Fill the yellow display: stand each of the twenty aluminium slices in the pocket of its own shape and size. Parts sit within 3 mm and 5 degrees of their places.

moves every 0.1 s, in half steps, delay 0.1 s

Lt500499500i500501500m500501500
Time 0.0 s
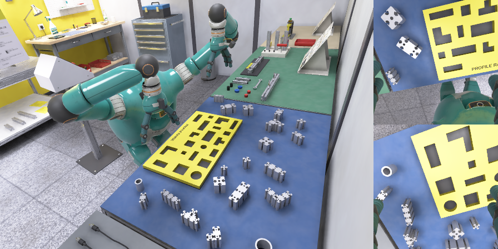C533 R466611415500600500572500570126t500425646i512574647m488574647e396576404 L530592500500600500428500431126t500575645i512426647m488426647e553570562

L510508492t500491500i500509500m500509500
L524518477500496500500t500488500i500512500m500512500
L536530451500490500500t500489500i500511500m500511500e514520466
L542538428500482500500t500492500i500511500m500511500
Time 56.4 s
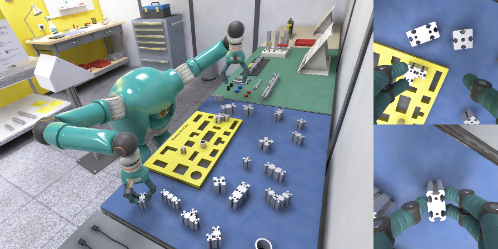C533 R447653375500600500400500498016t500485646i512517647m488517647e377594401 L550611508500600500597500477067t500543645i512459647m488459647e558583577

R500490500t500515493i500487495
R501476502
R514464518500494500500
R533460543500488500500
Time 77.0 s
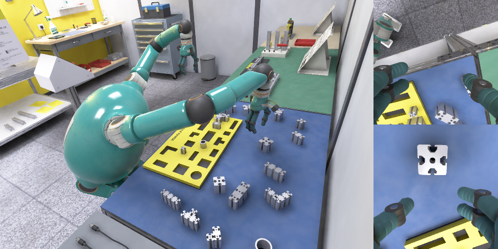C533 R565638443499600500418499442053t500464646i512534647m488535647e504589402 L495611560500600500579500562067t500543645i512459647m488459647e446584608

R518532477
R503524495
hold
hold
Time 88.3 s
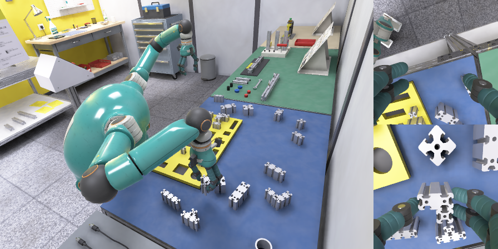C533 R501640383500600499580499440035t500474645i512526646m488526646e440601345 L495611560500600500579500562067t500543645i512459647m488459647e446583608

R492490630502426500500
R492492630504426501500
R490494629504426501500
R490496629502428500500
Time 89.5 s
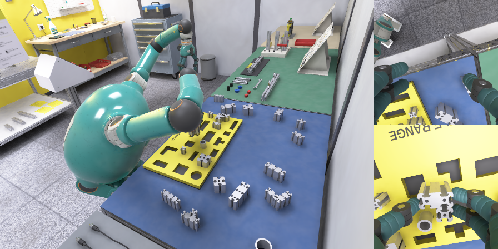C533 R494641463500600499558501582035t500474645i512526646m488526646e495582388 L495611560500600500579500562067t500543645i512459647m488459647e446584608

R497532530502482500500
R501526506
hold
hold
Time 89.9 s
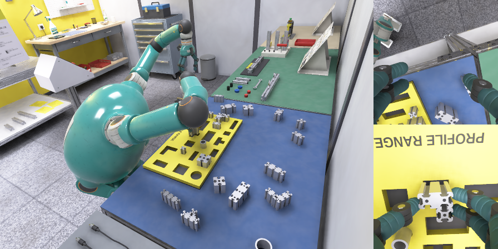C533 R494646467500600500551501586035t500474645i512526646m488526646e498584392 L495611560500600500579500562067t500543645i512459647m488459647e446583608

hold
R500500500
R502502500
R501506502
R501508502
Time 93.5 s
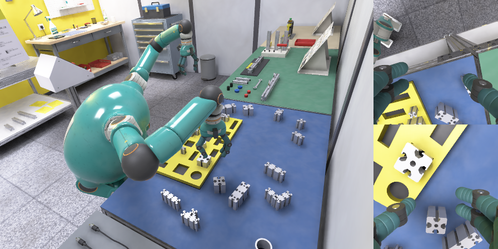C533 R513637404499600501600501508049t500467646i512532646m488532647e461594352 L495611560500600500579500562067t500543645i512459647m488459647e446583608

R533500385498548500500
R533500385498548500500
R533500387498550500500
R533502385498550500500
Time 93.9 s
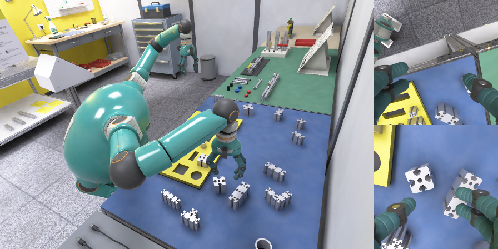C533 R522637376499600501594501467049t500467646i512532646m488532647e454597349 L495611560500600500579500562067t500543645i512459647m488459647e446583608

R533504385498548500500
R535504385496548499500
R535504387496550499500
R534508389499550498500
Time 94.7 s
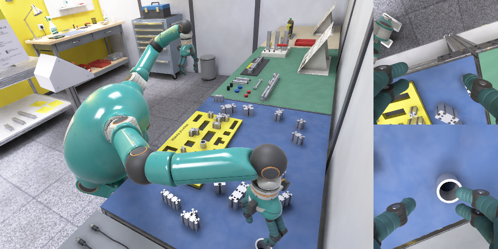C533 R535641329499600501551502414049t500467646i512532646m488532647e467597354 L495611560500600500579500562067t500543645i512459647m488459647e446584608

R506520493
hold
hold
hold
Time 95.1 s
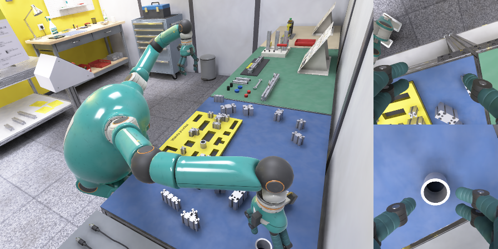C533 R536644328500600500549500413049t500467646i512532646m488532647e467597354 L495611560500600500579500562067t500543645i512459647m488459647e446584608

hold
R501522502
R500544502
R500546500
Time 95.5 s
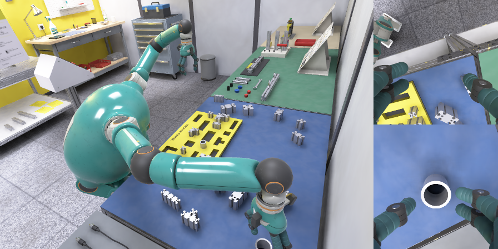C533 R536648328500600500549500413049t500467646i512532646m488532647e467598354 L495611560500600500579500562067t500543645i512459647m488459647e446584608

R500534500
R500518502
R500506500
hold
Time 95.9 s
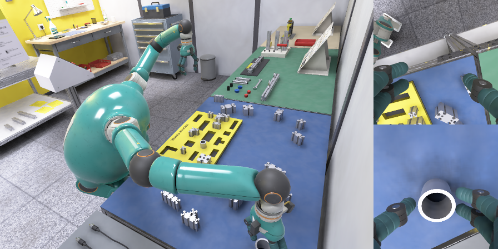C533 R536654328500600500549500413049t500467646i512532646m488532647e466599353 L495611560500600500579500562067t500543645i512459647m488459647e446584608

hold
Rt500504500i500496500m500496500
Rt500507500i500494500m500493500
Rt500505499i500497500m500496499
Rt500503500i500498500m500497500
Rt500501500i500496500m500495500
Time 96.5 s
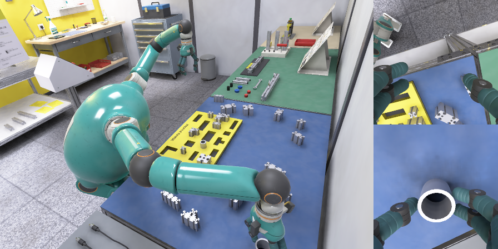C533 R536654328500600500549500413039t500472645i512528646m488528646e466599353 L495611560500600500579500562067t500543645i512459647m488459647e446584608

Rt500499500
Rt500501500i500499500m500499500
Rt500508498i500497499m500497499
Rt500515496i500493498m500494498
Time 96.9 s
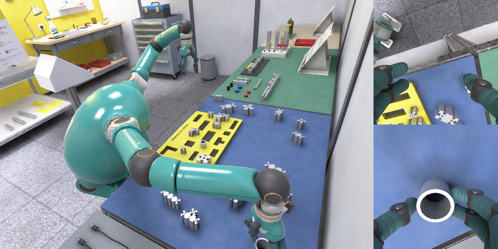C533 R536654328500600500549500413038t500471646i512526647m488525647e466599353 L495611560500600500579500562067t500543645i512459647m488459647e446584608

Rt500517495i500490497m500490497
R500498500t500515496i500489497
R500484500i500487497m500488497
R497466503
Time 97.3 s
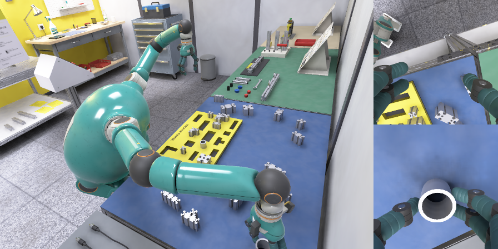C533 R536653328500600500549500413035t500474645i512527646m488525646e466599353 L495611560500600500579500562067t500543645i512459647m488459647e446584608

R486456525500492500500
R472454551500480500500
R457462578500468500500
R444474598502460500500
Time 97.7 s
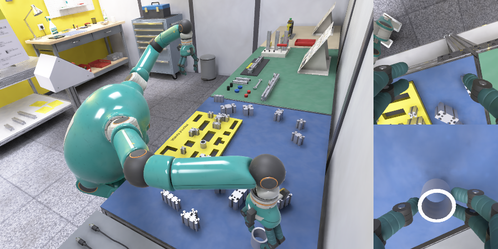C533 R533645334500600500555500417034t500474645i512526646m488525646e461598351 L495611560500600500579500562067t500543645i512459647m488459647e446584608

R438484607502456500500
R437488609502456500500
R439490611501454502500
R439494611501454502500e469508493
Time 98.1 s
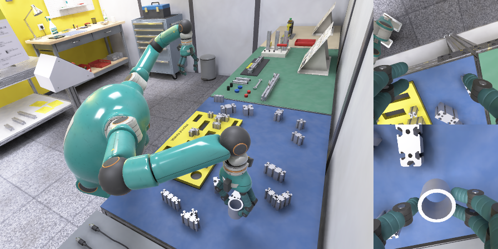C533 R520641355501600499578499438034t500474645i512526646m488525646e447598347 L495611560500600500579500562067t500543645i512459647m488459647e446584608

R437496611501454502500e479514493
R437500611503456503500
R437502611503456503500
R439506609503456503500
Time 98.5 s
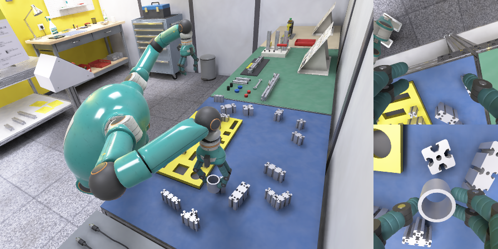C533 R505640382501600499596499472034t500474645i512526646m488525646e442600345 L495611560500600500579500562067t500543645i512459647m488459647e446583608

R447512596502460500500
R457520578502468500500
R475526545503482503500
R492528517
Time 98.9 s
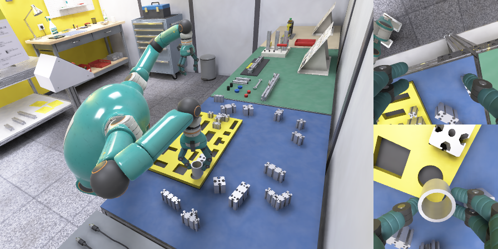C533 R494643400501600499600499498034t500474645i512526646m488525646e444599346 L495611560500600500579500562067t500543645i512459647m488459647e446583608

R500518502
hold
hold
R500500500
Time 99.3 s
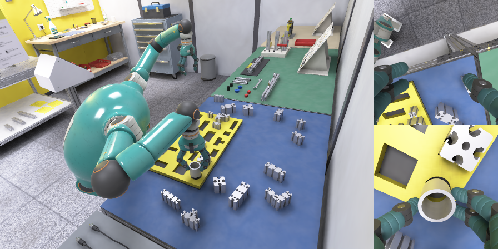C533 R493646401500600500600500499034t500474645i512526646m488525646e444599346 L495611560500600500579500562067t500543645i512459647m488459647e446583608

R502504500
R502510499
R502512499
R500510500
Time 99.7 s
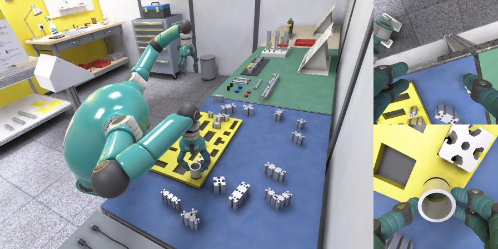C533 R494648401500600500600500499034t500474645i512526646m488525646e444599346 L495611560500600500579500562067t500543645i512459647m488459647e446583608

R500510500
R500512500
R500512500
R500510500
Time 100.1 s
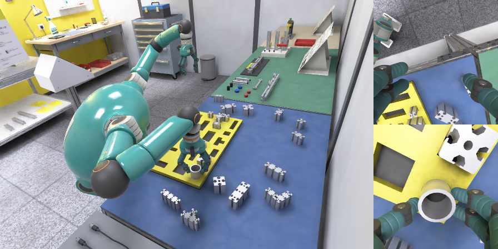C533 R494650401500600500600500499034t500474645i512526646m488525646e443599346 L495611560500600500579500562067t500543645i512459647m488459647e446583608

R500510500
R500510500
R500508500
hold
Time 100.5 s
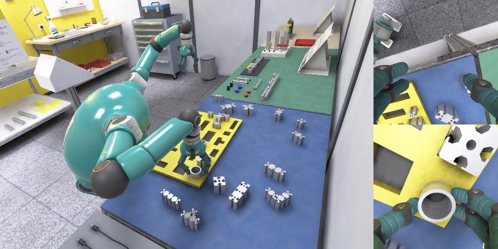C533 R494653401500600500600500499034t500474645i512526646m488524646e443599346 L495611560500600500579500562067t500543645i512459647m488459647e446583608

hold
R500500500t500513496i500490497m500491497
Rt500505499i500496499m500496499
R500500500t500499500i500501500m500501500
R500496500t500498500i500502500m500502500
R500486500t500497500i500503500m500503500
R502472499t500497500i500504500m500504500
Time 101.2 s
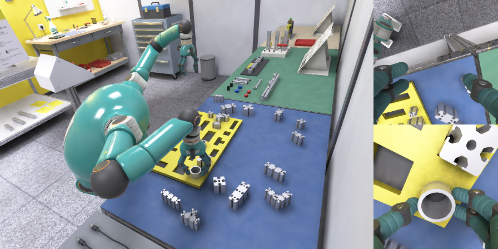C533 R494652401500600500600500499038t500472646i512528646m488526646e443599346 L495611560500600500579500562067t500543645i512459647m488459647e446583608

R507450496t500495500i500504500m500505500
R517434488m500504500
R549442466500498500500m500503500
R578464447
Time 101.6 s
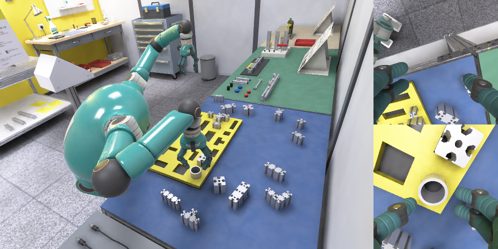C533 R497640399500600501600500499048t500467646i512532646m488531646e446598347 L495611560500600500579500562067t500543645i512459647m488459647e446583608

R584494442
R574518448498498500500
R545534467
R517538488
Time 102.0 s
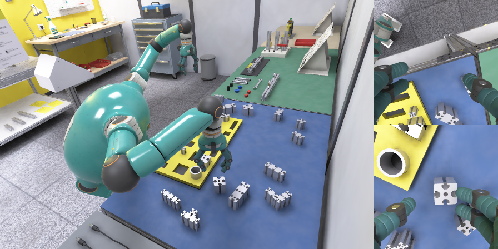C533 R513640387499600501600501500049t500466645i512532646m488532646e452597348 L495611560500600500579500562067t500543645i512459647m488459647e446583608

R503526497
R500510500
hold
hold
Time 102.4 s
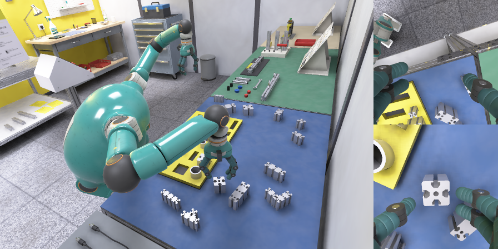C533 R514645387500600500600500500049t500466645i512532646m488532646e451597348 L495611560500600500579500562067t500543645i512459647m488459647e446583608

R500522500
R500542498500502500500
R500544498
R500534500
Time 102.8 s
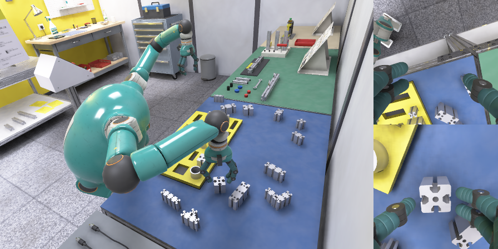C533 R514650387500600500600500499049t500466645i512532646m488532646e451598348 L495611560500600500579500562067t500543645i512459647m488459647e446583608

R500520500
hold
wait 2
Rt500508500i500492500m500492500
Rt500502500i500499500m500499500
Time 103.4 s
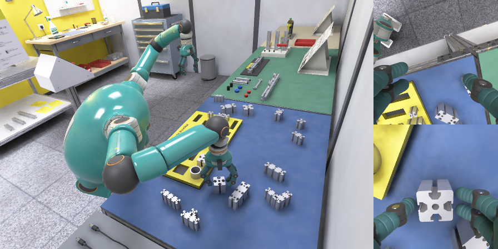C533 R514654387500600500600500499048t500467646i512532646m488532646e451598348 L495611560500600500579500562067t500543645i512459647m488459647e446583608

Rt500507498i500495499m500495499
Rt500505500i500495500m500495500
Ri500496500m500496500
Rt500500501i500500501m500500501
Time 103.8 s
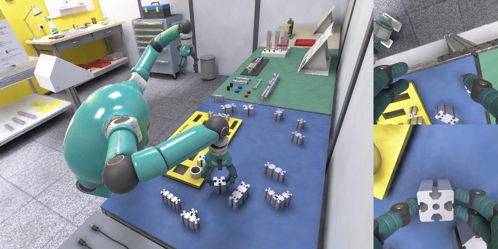C533 R514654387500600500600500499037t500473646i512527647m488527647e451598348 L495611560500600500579500562067t500543645i512459647m488459647e446583608

Rt500506498i500496499m500496499
Rt500512496i500491498m500491498
Rt500514495i500489497m500489497
Ri500489497
R500492500t500515496i500487497m500487497
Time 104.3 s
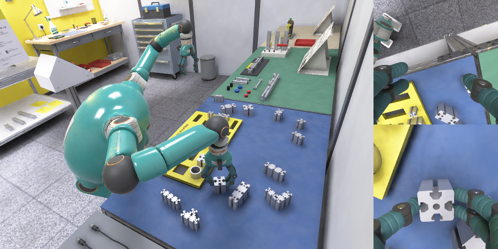C533 R514654387500600500600500499035t500474645i512527647m488527646e451598348 L495611560500600500579500562067t500543645i512459647m488459647e446583608

R500478500
R495460511500502500500
R489444528500508500500
R479440553500512500500
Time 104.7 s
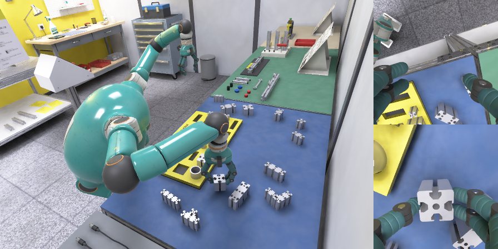C533 R514648388500600500600500498035t500474645i512526647m488526647e451597348 L495611560500600500579500562067t500543645i512459647m488459647e446583608

R471446578500518500500
R464456592500522500500
R463466598501522502500
R462476602501524502500
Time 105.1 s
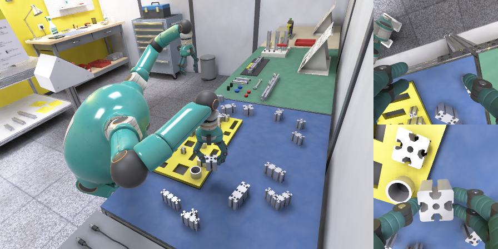C533 R508638402501600500599499486035t500474645i512526647m488526647e457595350 L495611560500600500579500562067t500543645i512459647m488459647e446583608

R459484603502526500500e557474536
R459490603502524500500
R459496603502524500500
R459508603501524502500
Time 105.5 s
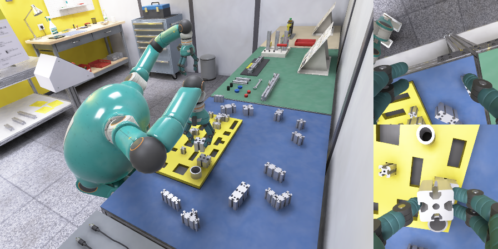C533 R498633427500600500594499467035t500474645i512526647m488526647e473589360 L495611560500600500579500562067t500543645i512459647m488459647e446583608

R462518602501524502500
R467534587502522500500e558480561
R475548562502516500500
R485550536502510500500
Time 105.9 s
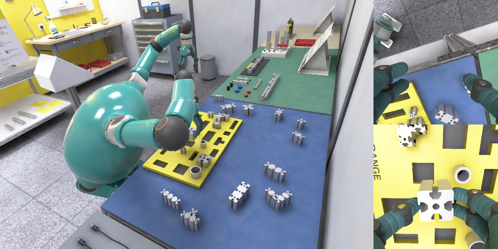C533 R490639447500600499587499452035t500474645i512526647m488526647e486585374 L495611560500600500579500562067t500543645i512459647m488459647e446584608

R492540515
R498524501
hold
hold
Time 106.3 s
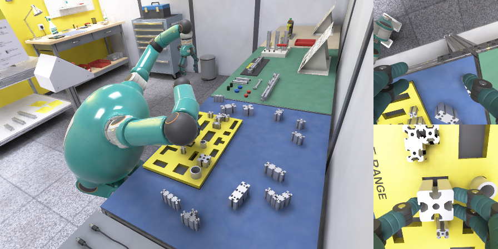C533 R488646450500600500586500449035t500474645i512526647m488526647e488587375 L495611560500600500579500562067t500543645i512459647m488459647e446584608

hold
R501502502
R501508502
R500510502
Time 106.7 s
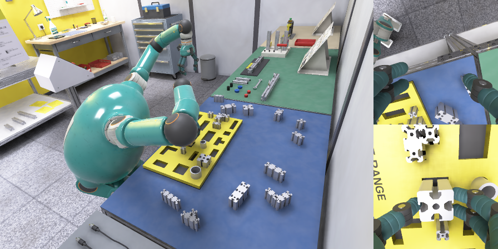C533 R489647450500600500586500449035t500474645i512526647m488526647e488587375 L495611560500600500579500562067t500543645i512459647m488459647e446584608

R500510500
R500510500
R500512500
R500512500
